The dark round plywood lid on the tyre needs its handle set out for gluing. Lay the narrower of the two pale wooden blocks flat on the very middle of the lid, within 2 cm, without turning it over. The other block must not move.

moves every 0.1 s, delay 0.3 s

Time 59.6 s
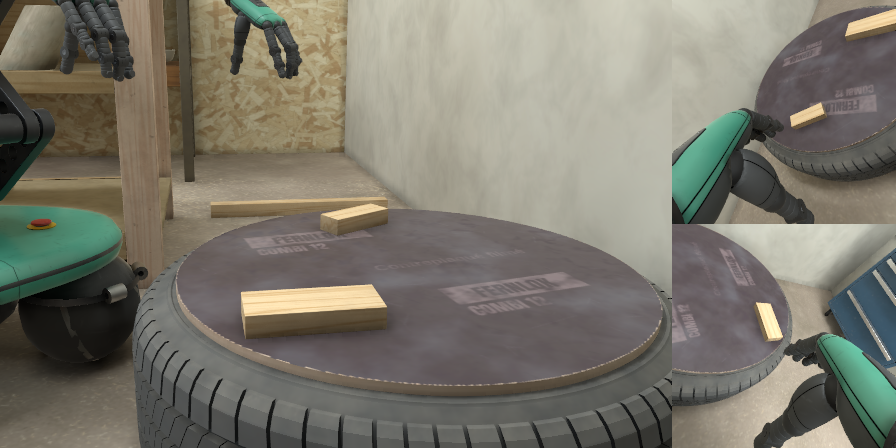C516 R423511467500600499583499444096t515488623i521606624m504606625r487607622l472604602e341438426 L467516557500600500417500556096t515512623i521394624m504394625r487393622l472396602e373433581

hold
R500502500 L500502500
R499507501e500508499 L499507500e502503506
R498515501e501517498 L498514501e504507509
R498522501500500501500e501526497 L498522501501500501500e504513510
R500525500e501528497 L500525501e506516508
R500528500e501530498 L499529500e507517507
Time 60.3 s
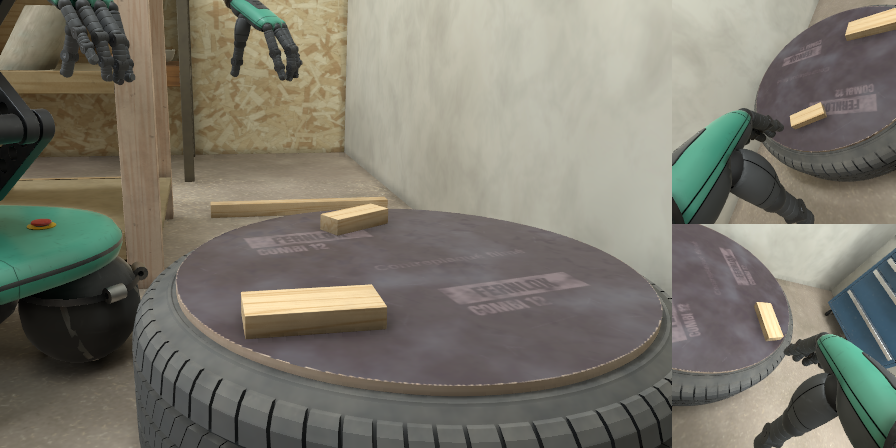C516 R423514468500600499583500444096t515488623i521606624m504606625r487607622l472604602e341441426 L466519557499600500417499556096t515512623i521394624m504394625r487393622l472396602e374434582

R500526500501500500500e501529496 L499525500e505517506
R500524500e502529496 L500524500e505517505
R500500501500500500500e500498502 L501498500
R492512505e499502505
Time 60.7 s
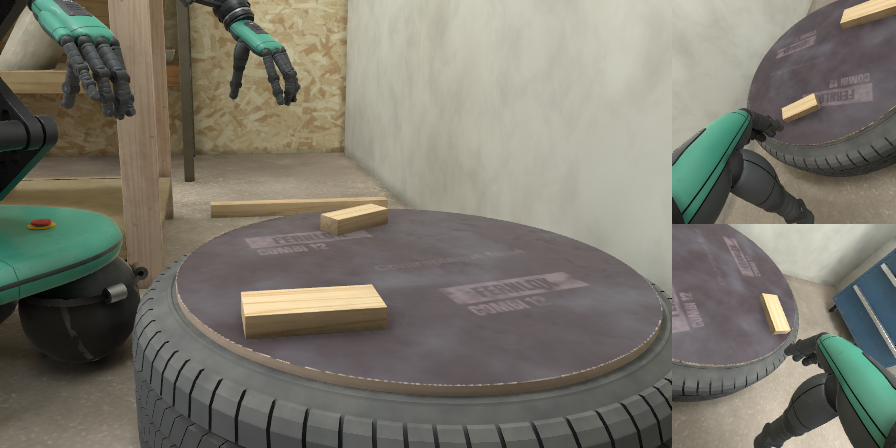C516 R422524468499600500583501444096t515488623i521606624m504606625r487607622l472604602e342452425 L466529557498600501417498556096t515512623i521394624m504394625r487393622l472396602e376440585

hold
L500500500
hold
L501500498t500498501i500502501m500503500r500503500l500502501
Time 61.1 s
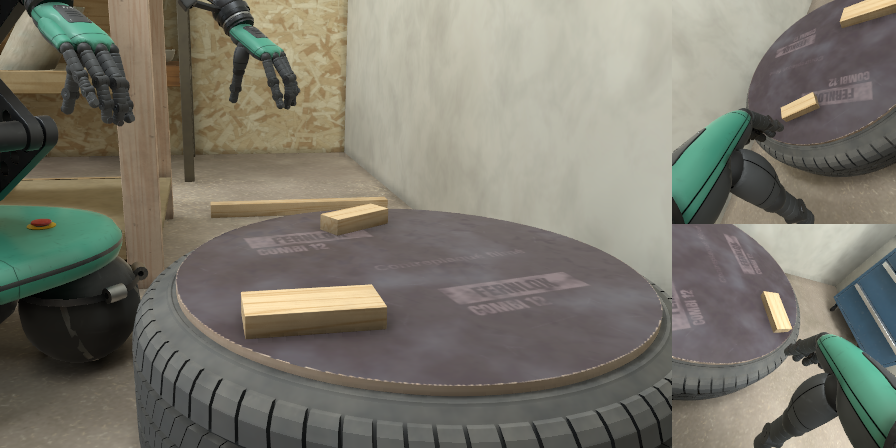C516 R422524468499600500583501444096t515488623i521606624m504606625r487607622l472604602e342452426 L466529557499600501417499556096t515512623i521394624m504394625r487393622l472396602e376440585

L510497486502502499500t500492501i500508501m500508500r500508500l500506503
L521495473504505497500t500489501i500511501m500512500r500512500l500508504
L530493463505506495500t500488500i500512500m500512500r500512500
L535492461505507495500t500495501i500501500m500501500r500506500l501504502
L537492460505507495500t500483501i500508501m500504500r500504500l501505502
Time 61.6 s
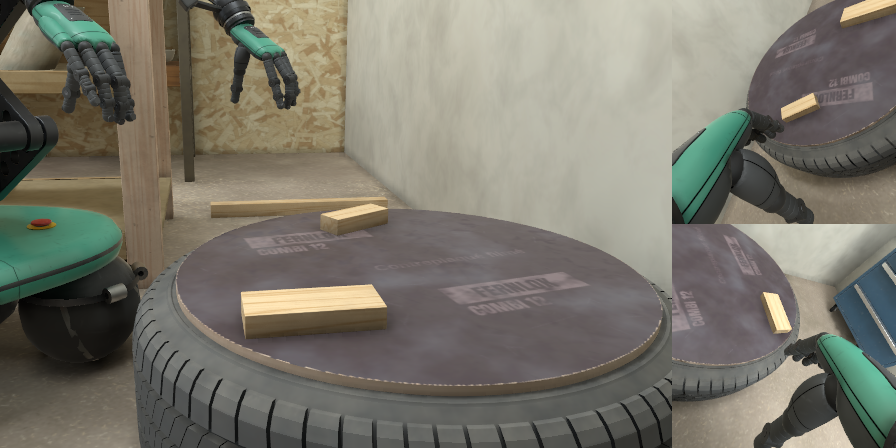C516 R422524468499600500583500444096t515488623i521606624m504606625r487607622l472604602e342451426 L468528554500600502418499558091t515506624i521401626m504400625r487399622l472400604e379442583

L539493461505507495500t500498500i500501500m500501500
L539494462505507495500t500487499i500507500m500505500
L541494464505507494500t500505499i500498499m500502500e534510473
L540495466505507494500i500499500
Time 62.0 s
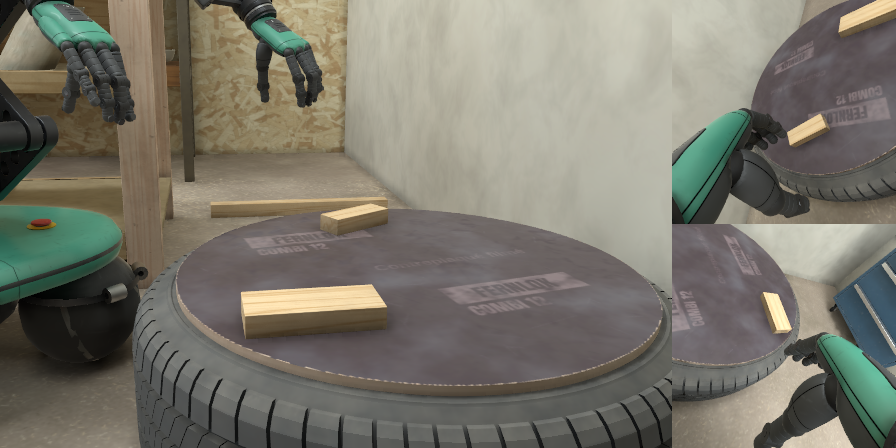C516 R422524468499600500583501444096t515488623i521606624m504606625r487607622l472604602e342451426 L483526538507599509424500565068t515492625i521410626m504407625r488409622l473407608e390448575

L537495469505506495500
L529496478504505496500
L519498487502503498500
L508499494501502499500t500501500
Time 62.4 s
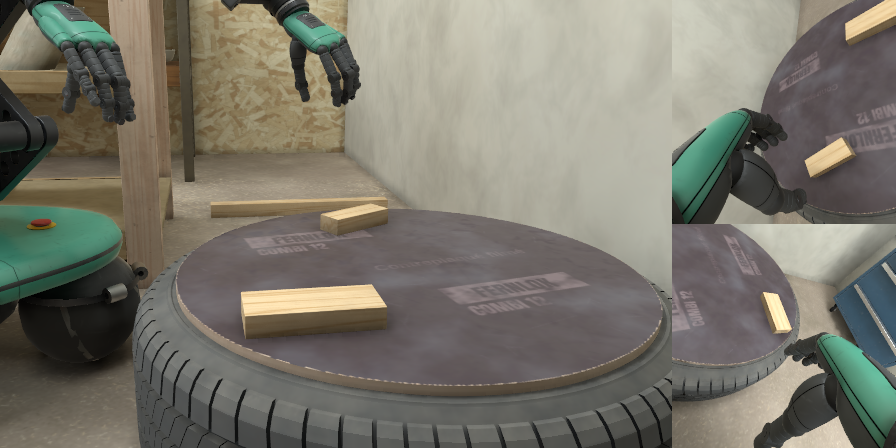C516 R422524468499600500583501444096t515488623i521606624m504606625r487607622l472604602e342451426 L499524524516598515431500573069t515494624i521410626m504410625r488409622l473408608e404451564

L502499498
hold
hold
R499502501 L500502500
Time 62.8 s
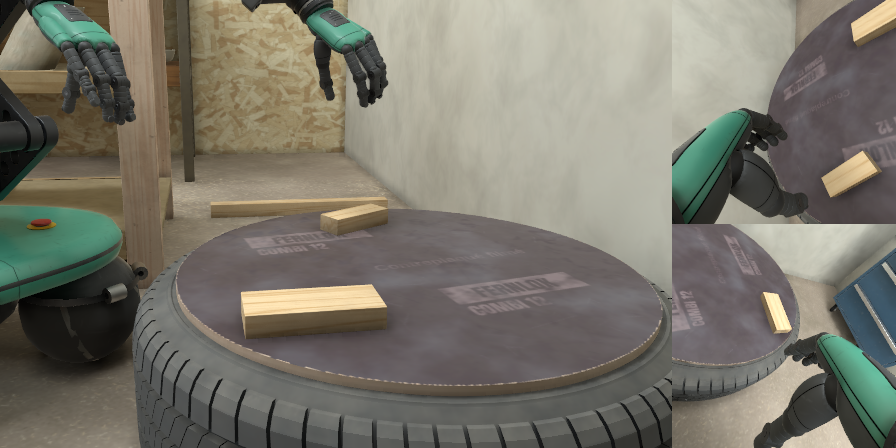C516 R422524468499600500583501444096t515488623i521606624m504606625r487607622l472604602e342451426 L506523519519597518434499575071t515496624i521410626m504410625r488409622l473408608e409450561

R499509501e500510499 L499509501e502507505
R498517501501500501500e501520498 L498518501e503515509
R498525501e501529496 L497527501501500501500e504522511
R500528500e501530497 L500529500e506523509
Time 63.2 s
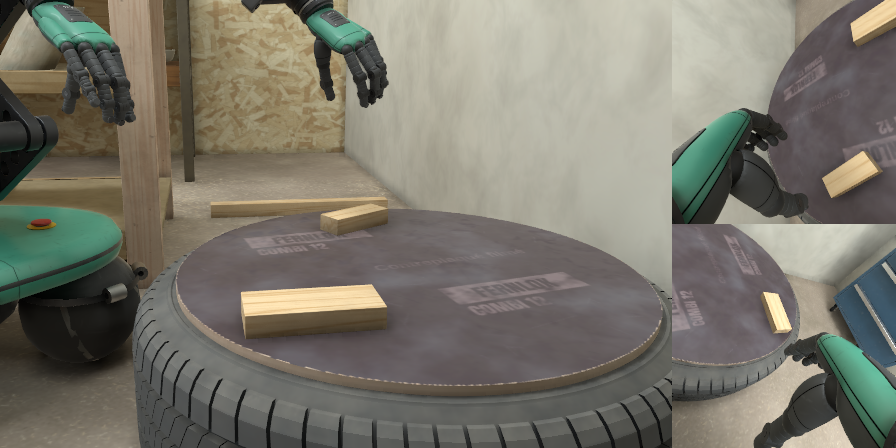C516 R422525468499600500583500444096t515488623i521606624m504606625r487607622l472604602e342452426 L506524519519597517434500575071t515496624i521410626m504410625r488409622l473408608e410451561

R499528500e501531498 L500528500e505523508
R499524500e501530496 L500524501e504523508
R500521500500500500500e502530495 L500521500e503523508
R500522500e502530496 L500522500e503524507
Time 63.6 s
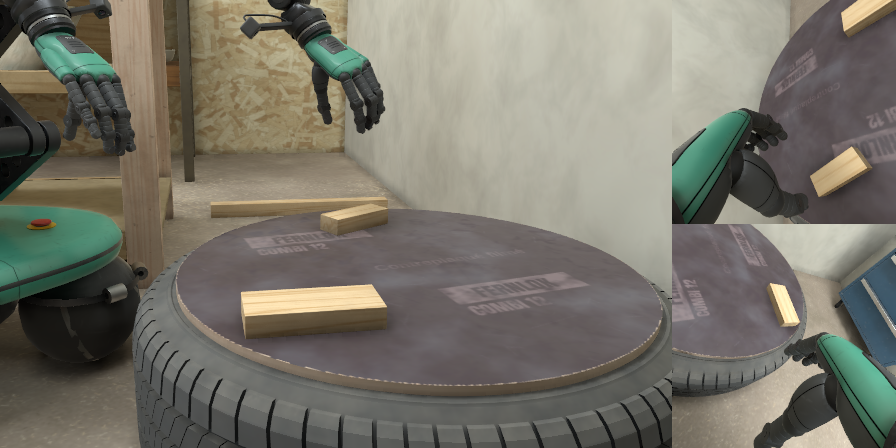C516 R422536469498600501583502444096t515488623i521606624m504606625r487607622l472604602e342461425 L505535519518597519434498575071t515496624i521410626m504410625r488409622l473408608e411458564

R500521500e502530496 L500521500e503523507
R500520500e502530496 L500521500e504522508
R501520500e502530495 L500519500e504522508
R501520499e502531496 L500519499e504522508
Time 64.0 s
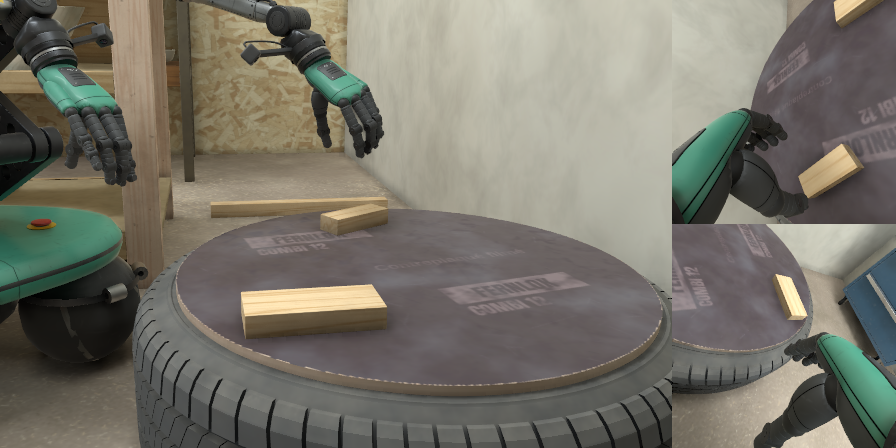C516 R421546469498600501583502444096t515488623i521606624m504606625r487607622l472604602e343476423 L505545519518597518434498575071t515496624i521410626m504410625r488409622l473408608e413470568

R502517499e502531495 L502516499e505521509
R502512498499500499500e503531494 L502511498499500500500e505519511
R502505498e503520495 L502503499499500499500e505510510
R501500499499500499500 L502498499e503502506
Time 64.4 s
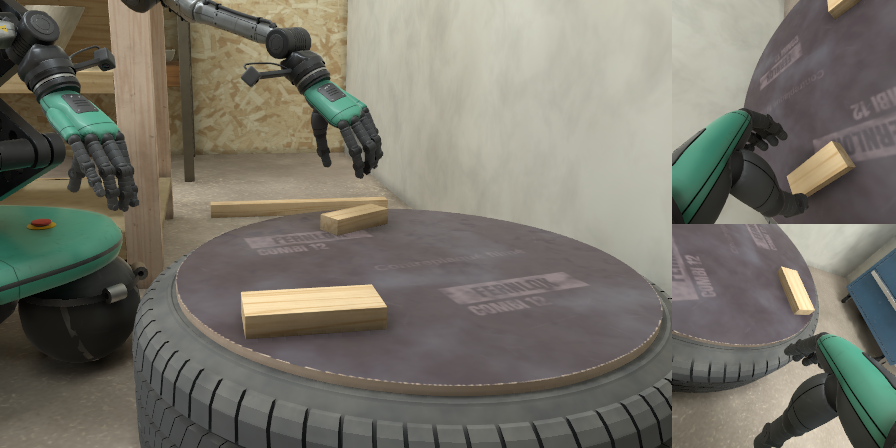C516 R421553469498600501583502444096t515488623i521606624m504606625r487607622l472604602e343486422 L505552519518597518434498575071t515496624i521410626m504410625r488409622l473408608e414476570

Le502497502
R499501501 L499501500
hold
hold
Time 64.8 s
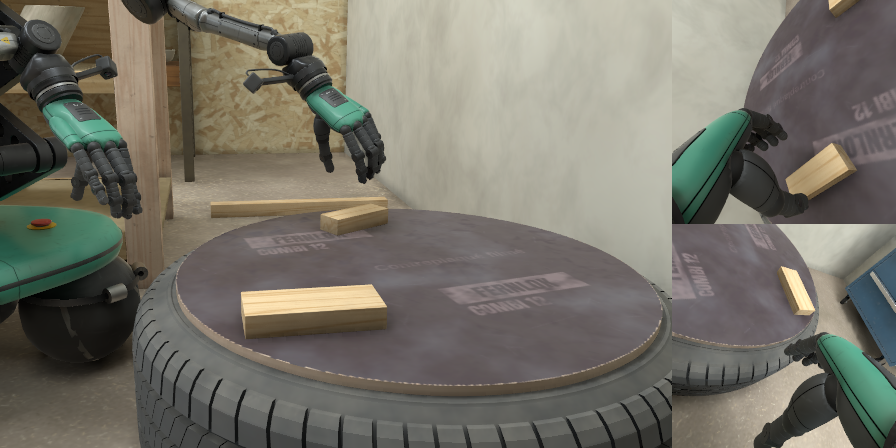C516 R422555468499600499583500444096t515488623i521606624m504606625r487607622l472604602e344494420 L506553519519597517434500575071t515496624i521410626m504410625r488409622l473408608e416481574

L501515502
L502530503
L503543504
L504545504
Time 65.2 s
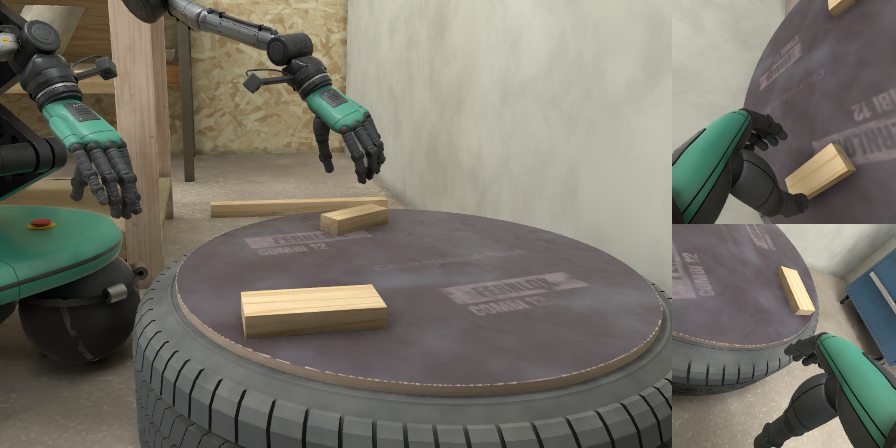C516 R422555468499600499583500444096t515488623i521606624m504606625r487607622l472604602e344494420 L507555519519597517434500575071t515496624i521410626m504410625r488409622l473408608e416481573

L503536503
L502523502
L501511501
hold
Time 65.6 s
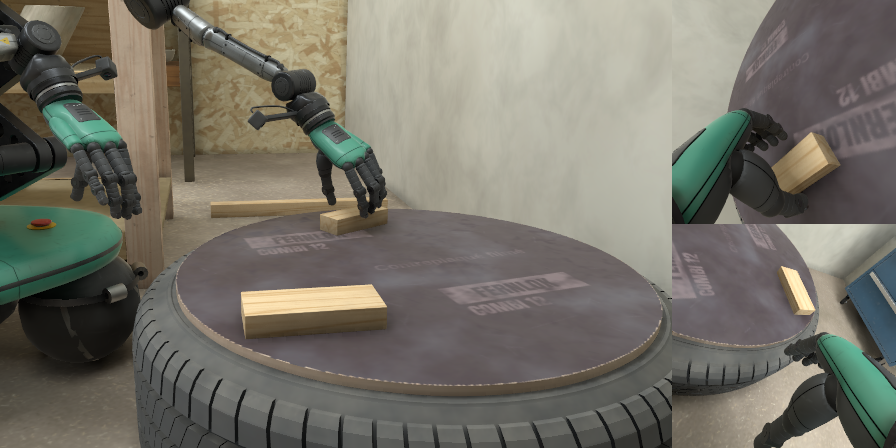C516 R422555468499600499583500444096t515488623i521606624m504606625r487607622l472604602e344494420 L508571520519597518434499575071t515496624i521410626m504410625r488409622l473408608e419484569

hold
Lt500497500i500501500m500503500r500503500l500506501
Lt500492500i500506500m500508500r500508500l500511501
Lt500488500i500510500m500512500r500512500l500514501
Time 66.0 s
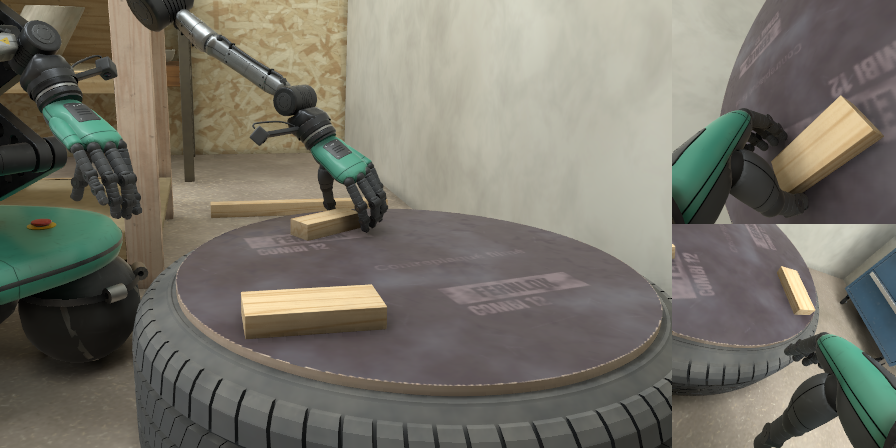C516 R422555468499600499583500444096t515488623i521606624m504606625r487607622l472604602e344494420 L508575520519597517434499575071t515496624i521410626m504410625r488409622l473408608e421484566

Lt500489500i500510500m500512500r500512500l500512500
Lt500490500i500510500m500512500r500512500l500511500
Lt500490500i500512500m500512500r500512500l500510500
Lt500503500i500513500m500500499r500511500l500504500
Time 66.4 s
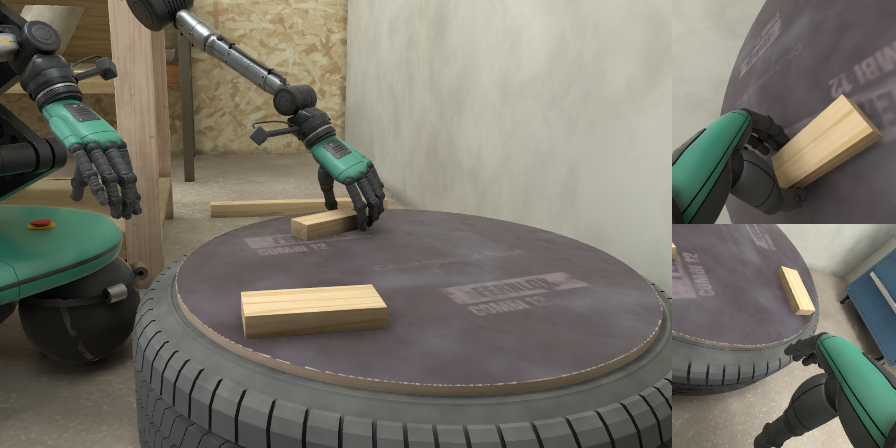C516 R422555468499600499583500444096t515488623i521606624m504606625r487607622l472604602e344494420 L508575521519597517434499575053t515487624i521418626m504420625r488420622l473422609e421484566

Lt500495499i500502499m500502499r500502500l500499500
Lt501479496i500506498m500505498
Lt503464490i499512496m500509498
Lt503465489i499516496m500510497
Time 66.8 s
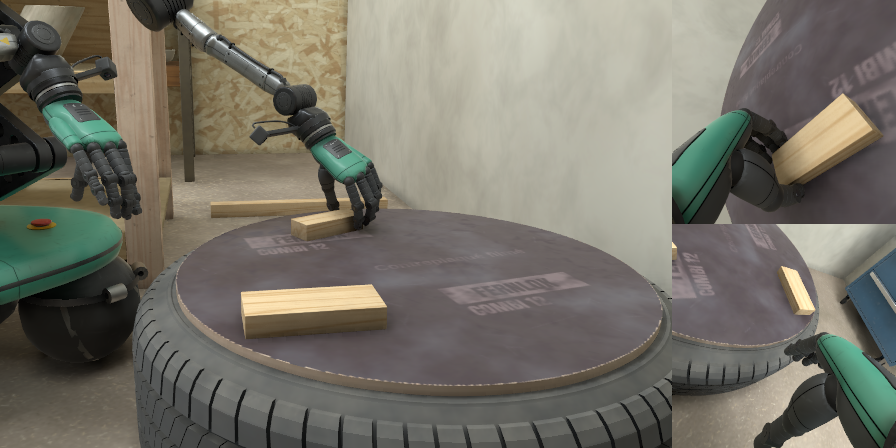C516 R422555468499600500583500444096t515488623i521606624m504606625r487607622l472604602e344494420 L508575520519597517434500575043t515486625i521429626m504426625r488434622l473432609e421484566

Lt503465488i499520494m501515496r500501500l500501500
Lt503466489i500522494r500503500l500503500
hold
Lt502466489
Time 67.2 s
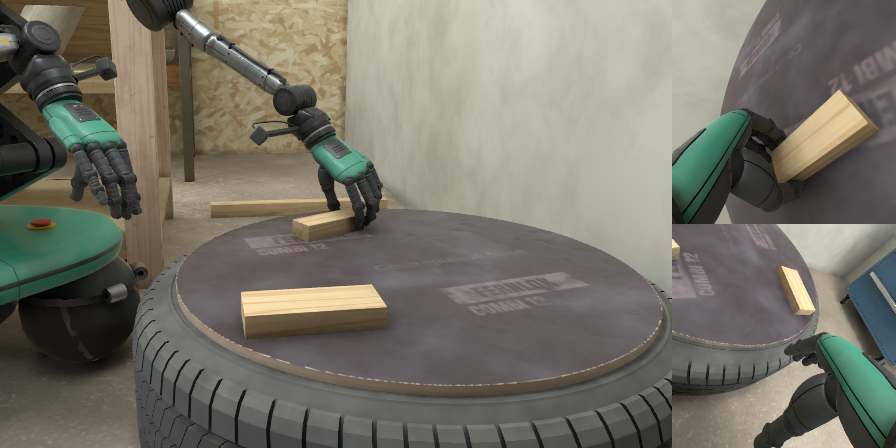C516 R422555468499600500583501444096t515488623i521606624m504606625r487607622l472604602e344494420 L508575521519597517434499575039t516480624i520426626m504425626r488431622l473430609e421484566

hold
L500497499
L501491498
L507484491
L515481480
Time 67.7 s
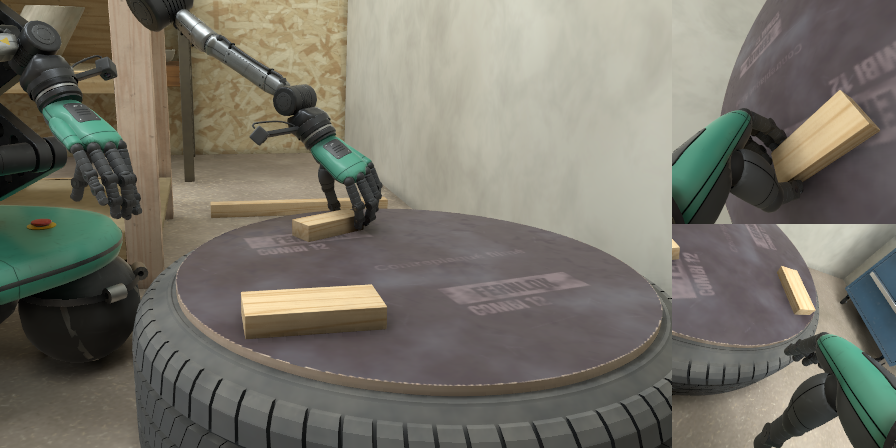C516 R422555468499600500583501444096t515488623i521606624m504606625r487607622l472604602e344494420 L508575521519597517434500575039t516480624i521427626m504426626r488434622l472432609e421484566

L523483468499500500500
L527488462
L529493460
L530496459
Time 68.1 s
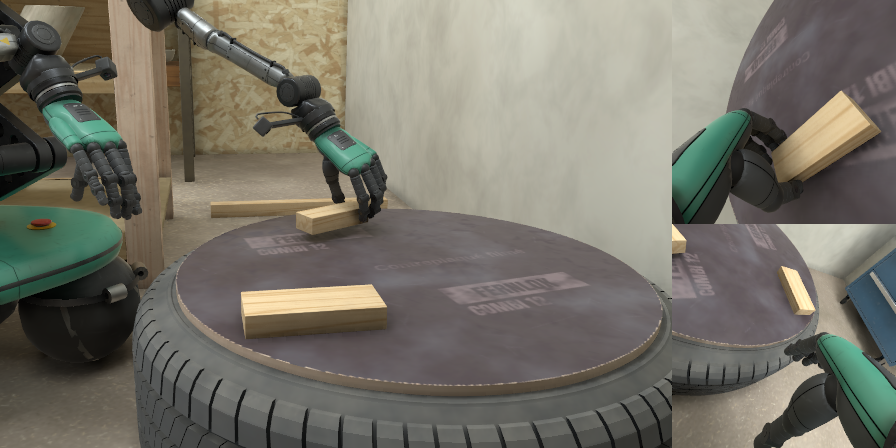C516 R422555468499600499583500444096t515488623i521606624m504606625r487607622l472604602e344494420 L512569515519597517434500575039t516480624i522427626m505426626r488434622l472432609e424485562

L530499460
L530501460
L528504462
L526507464
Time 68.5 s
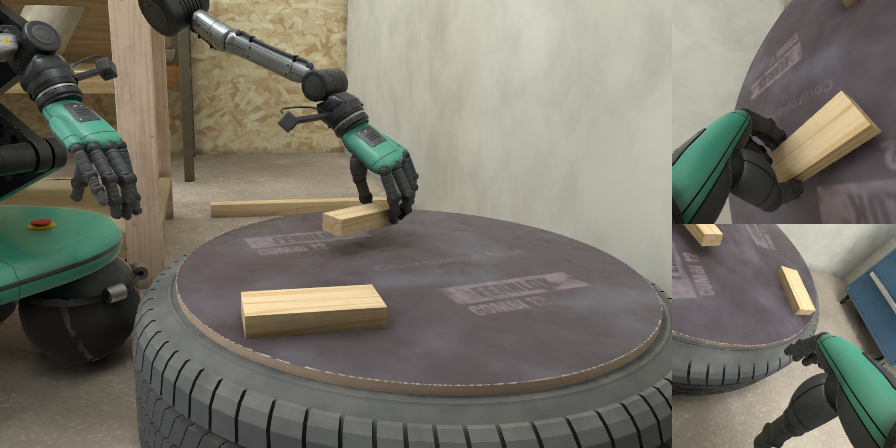C516 R422555468499600499583500444096t515488623i521606624m504606625r487607622l472604602e344494420 L524567499519597517434500575039t516480624i522427626m505426626r488434622l472432609e435486547

L521509472
L513508481
L506505492
L502502497
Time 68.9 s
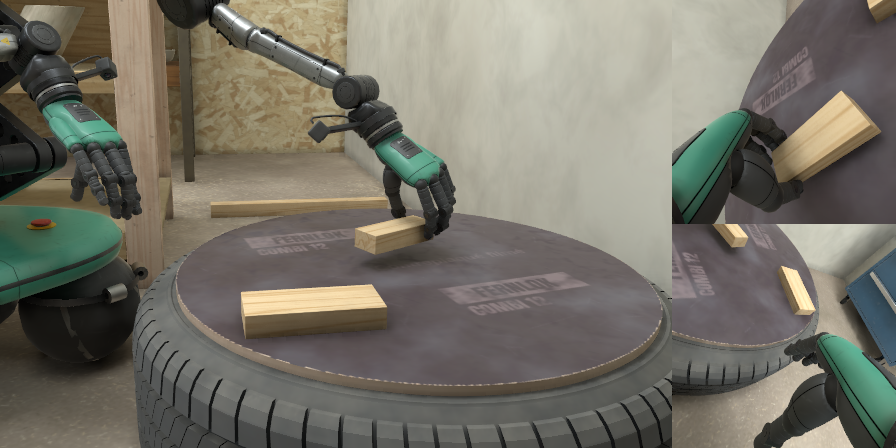C516 R422555468499600499583500444096t515488623i521606624m504606625r487607622l472604602e344494420 L535569483519597517434500576039t516480624i522427626m505426626r488434622l472432609e447480526

hold
hold
hold
L499503499
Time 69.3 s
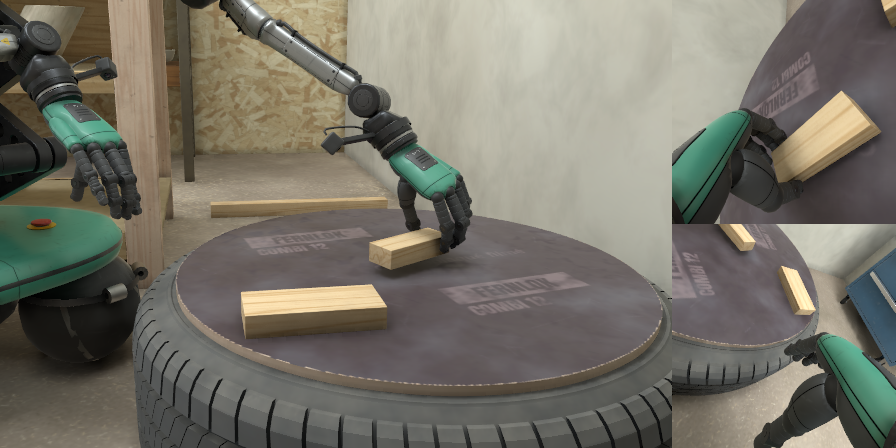C516 R422555468499600499583501444096t515488623i521606624m504606625r487607622l472604602e344494420 L538571480519597517434500575039t516480624i522427626m505426626r488434622l472432609e451476519

L499505500e514478476
Le513478477
hold
hold
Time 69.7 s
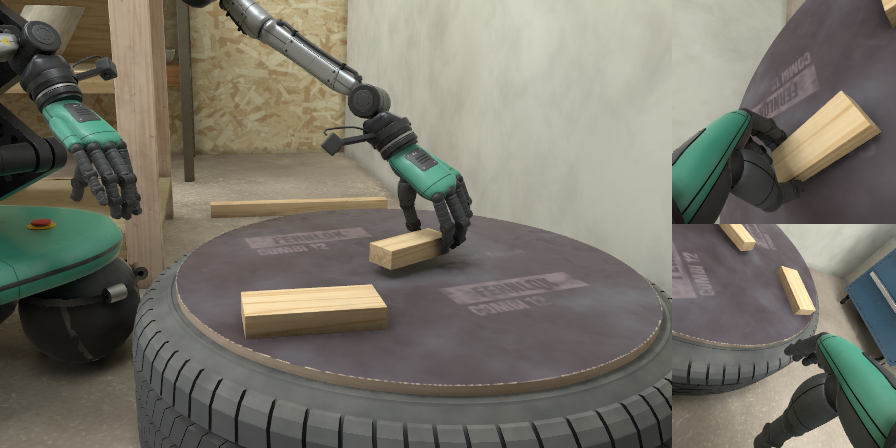C516 R422555468499600500583501444096t515488623i521606624m504606625r487607622l472604602e344494420 L537571480519597517434500576039t516480624i522427626m505426626r488434622l472432609e451475518

L500500501
Lt501466489i499521495m500516495
hold
Lt500482496i499510498m500508498
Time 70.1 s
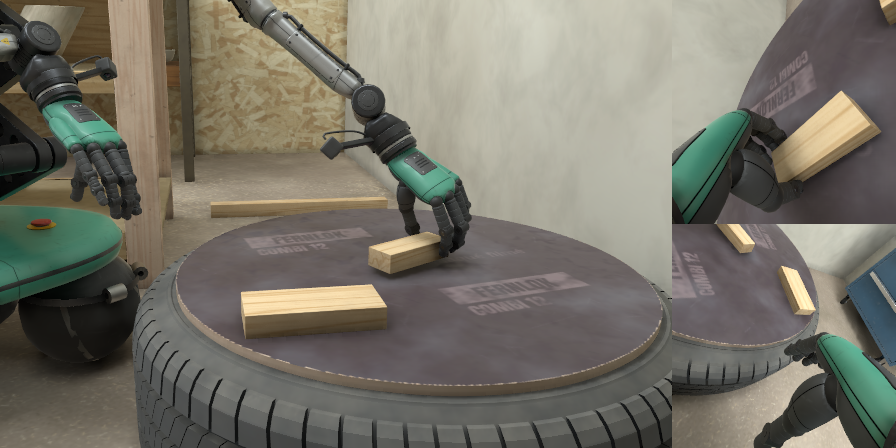C516 R422555468499600500583501444096t515488623i521606624m504606625r487607622l472604602e344494420 L537572480519597517434500576039t516480624i522427626m505426626r488434622l472432609e455470512

Lt501500500i500500499m501500500
Lt501501500i500499500m500499500r500499500l500499500
Lt501501500i500498500m500498500r500498500l500498500
Lt500501500i500498500m500498500r500497500l500497500
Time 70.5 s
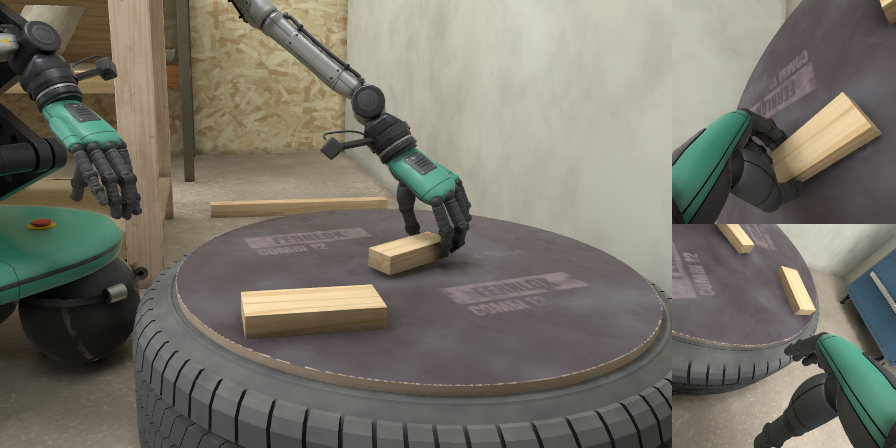C516 R422555468499600500583501444096t515488623i521606624m504606625r487607622l472604602e344494420 L537572480519597517434500576041t515481624i521426626m504425626r488434622l472432609e455470513

Lt500502500i500498500m500497500r500496500l500496500
Lt500508500i500493500m500493500r500489500l500487500
Li500493500m500493500r500485500l500484500
Lt499505500m500496500
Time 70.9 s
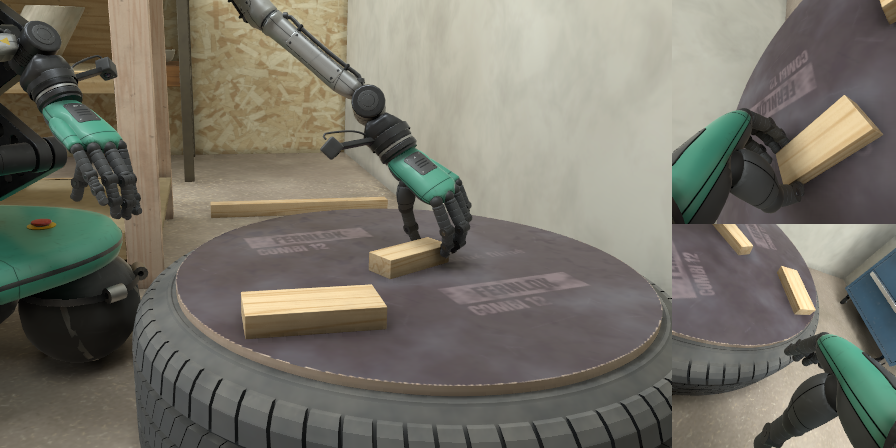C516 R422555468499600500583501444096t515488623i521606624m504606625r487607622l472604602e344494420 L537572480519597517434500576045t516483624i521424626m505423626r488432622l472430609e454470513

hold
hold
hold
L503497501t500504500i500495500m500495500r500495500l501498500e496508509
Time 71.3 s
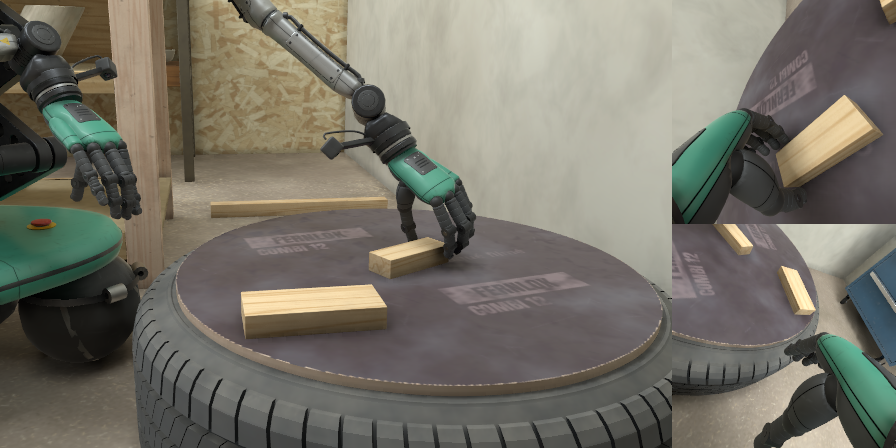C516 R422555468499600500583501444096t515488623i521606624m504606625r487607622l472604602e344494420 L537572480519597517434500575059t515490625i521417626m504416626r487417622l472414610e455470513

L502492500t500510500i500489500m500490500r500489500l501494498e487522528
L498489500r500490500l500493498e484525536
L494485499l499494498
L493474501
L491465503
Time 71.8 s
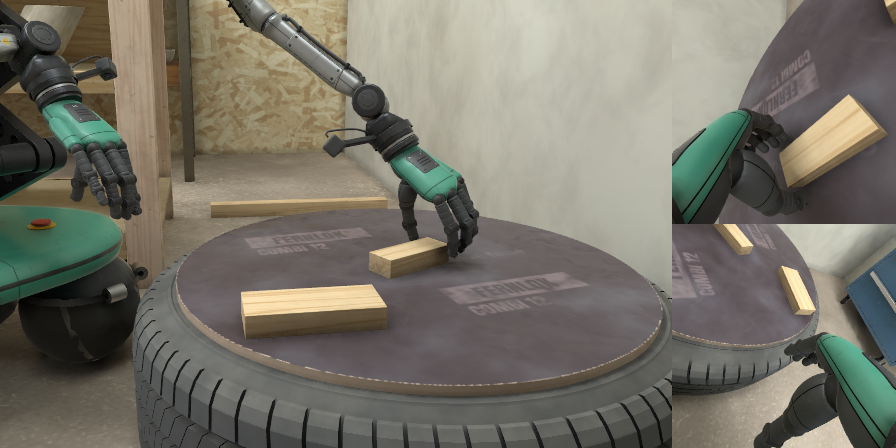C516 R422555468499600500583501444096t515488623i521606624m504606625r487607622l472604602e344494420 L538571480519597517434500576074t515497625i521409626m504409626r487408622l473410609e451476521

L486458505
L479455507
L476459508
L480470506
